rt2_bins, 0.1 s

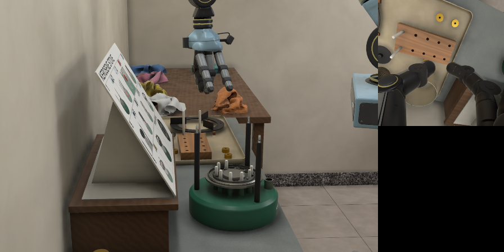R 615 59 1027, -5 6 -100, -58 81 8, 18, tips 0 -22 176, 30 120 161, 0 19 178, -30 123 159. Base. Camera 241 1598 1369, 25 -92 -29, -96 -27 0

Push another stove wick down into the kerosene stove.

0 136 110 115 128 129 123 225 128 128 128 128 128 128 128 128 128 128 128 128 128 128 128
